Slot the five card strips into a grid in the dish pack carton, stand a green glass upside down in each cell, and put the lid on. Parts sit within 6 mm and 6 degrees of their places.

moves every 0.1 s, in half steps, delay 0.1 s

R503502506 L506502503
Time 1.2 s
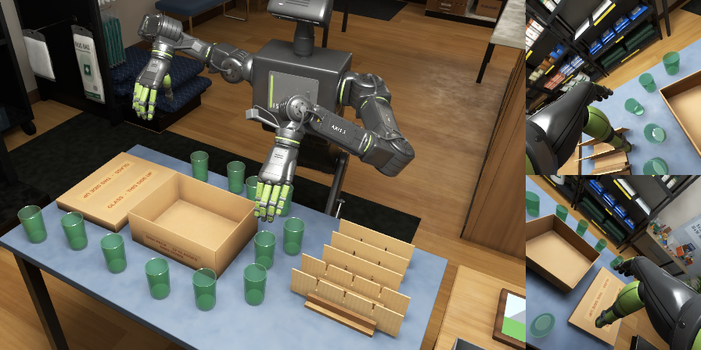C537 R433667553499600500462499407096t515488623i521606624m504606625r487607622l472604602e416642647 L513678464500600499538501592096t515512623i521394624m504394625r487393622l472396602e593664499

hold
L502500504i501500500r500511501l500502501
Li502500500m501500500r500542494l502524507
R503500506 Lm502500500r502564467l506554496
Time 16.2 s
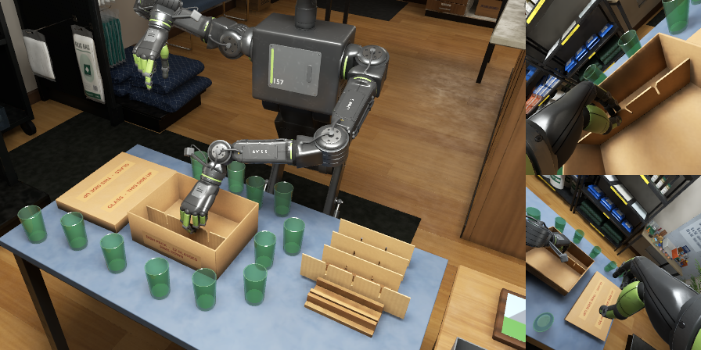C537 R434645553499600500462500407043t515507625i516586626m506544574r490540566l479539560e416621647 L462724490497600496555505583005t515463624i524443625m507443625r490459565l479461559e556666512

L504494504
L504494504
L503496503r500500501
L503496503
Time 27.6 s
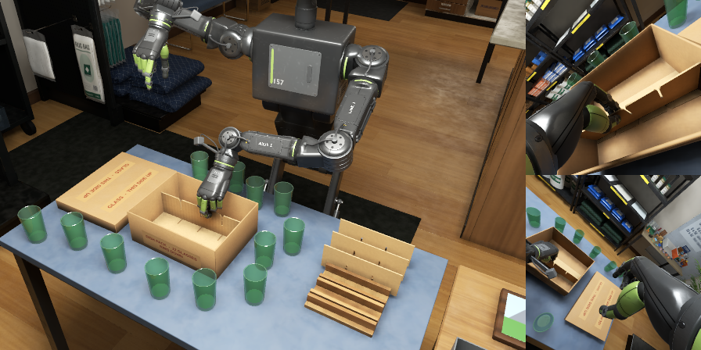C537 R434645553499600500462500407043t515507625i516586626m506544574r490540566l479539560e416621647 L470725506495600495543506590000t515460624i524447626m507447624r490457556l478458551e560671512

L503498503500496500500
L503496503500490500500
L503492503500484500500
L503490503500480500500
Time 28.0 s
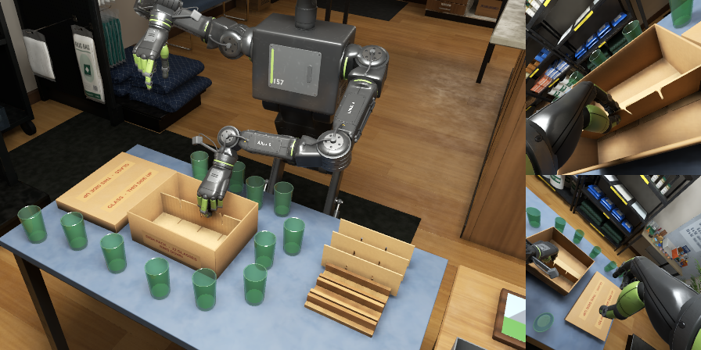C537 R434645553499600500462500407043t515507625i516586626m506544574r490540566l479539560e416621647 L470725506496600495539506592000t515460624i524448626m507446624r490457556l478458551e559671513

L503486503500480500500
L503480503500482500500
L503462503500488500500t502488496i498508497m499504499
L503444503500494500500
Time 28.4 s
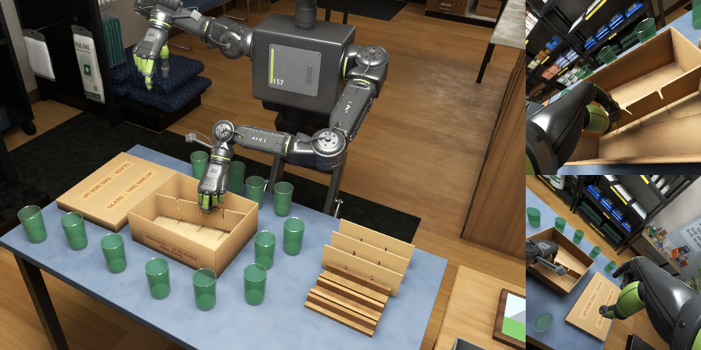C537 R434645553499600500462500407043t515507625i516586626m506544574r490540566l479539560e416621647 L470719506496600495525506597000t515460624i524448626m507446625r490457556l478458551e555670514

L503434503e488464492
L503432503e487448488
L503432503e488440486
L503434503e490438488
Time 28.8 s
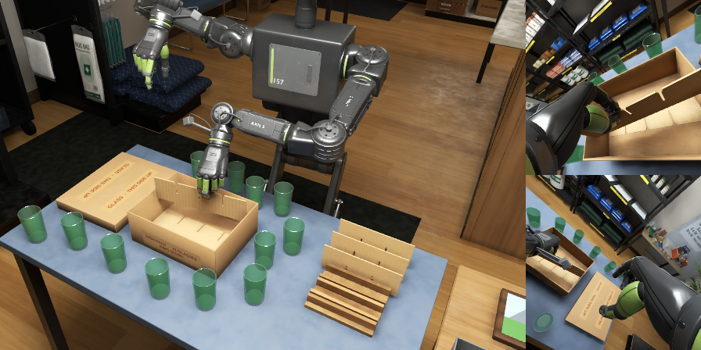C537 R434645553499600500462500407043t515507625i516586626m506544574r490540566l479539560e416620647 L470704506496600495524506597000t515461624i524448626m506446625r490457556l478458551e553659511

L503446503i498507497m500505497e491446492
L503462503e491466497
L504480501e494486500
hold
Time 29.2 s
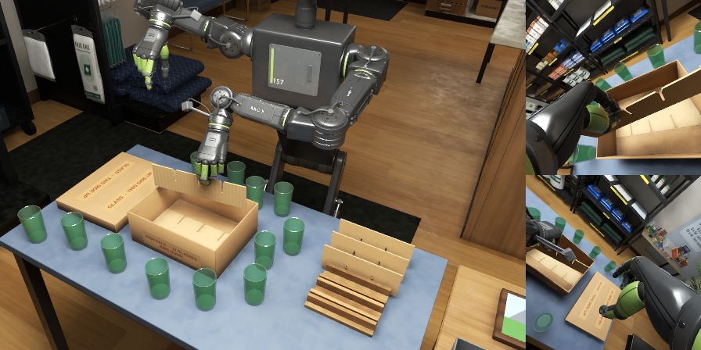C537 R434645553499600500462500407043t515507625i516586626m506544574r490540566l479539560e416621647 L470695506496600495524506597000t515461624i524448625m506446625r490457556l478458551e552651509

hold
L503502503
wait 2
L527500489
L553498473499502501500
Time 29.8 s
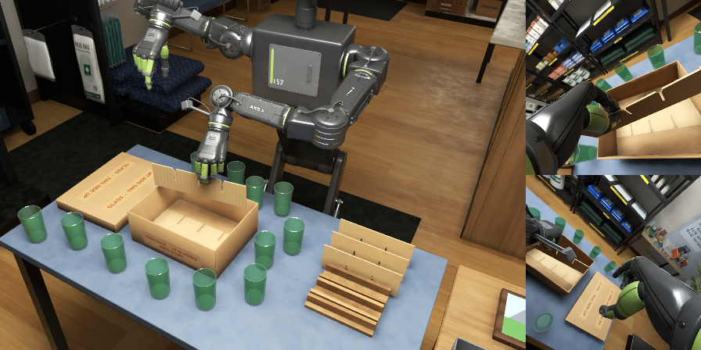C537 R434645553499600500462500407043t515507625i516586626m506544574r490540566l479539560e416621647 L470695506497600495524506597000t515461624i524448625m506446625r490457556l478458551e554651508

L581498455499504501500
L603498443500506500500e601500466
L612496438500506500500e612494472
L612496438500506500500e617494481
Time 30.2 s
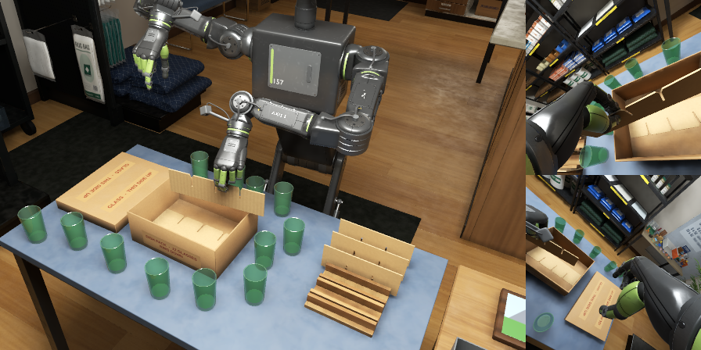C537 R434645553499600500462500407043t515507625i516586626m506544574r490540566l479539560e416621647 L489694495496600494527507596000t515461624i523448625m506446625r490457556l478458551e577650501

L610498439e616494491
L610496436499504499500
L610496436499506499500
L612496438500506500500
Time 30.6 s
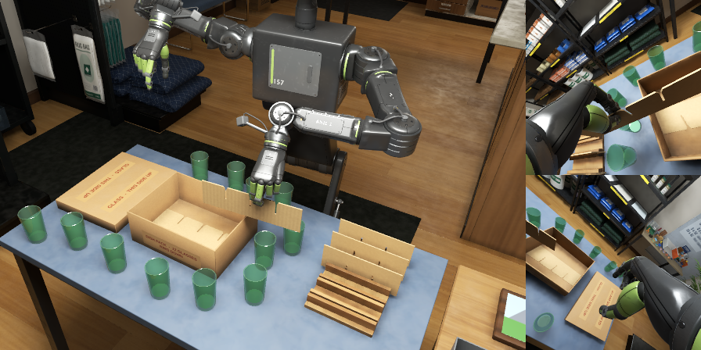C537 R434645553499600500462500407043t515507625i516586626m506544574r490540566l479539560e416621647 L513693480496600493531508595000t515461624i524448625m506446625r490457556l478458551e605648501

L613498436500504500500e598492527
L613498436500504500500e589488532
L611496435500504500500e576488533
L610496436500506500500
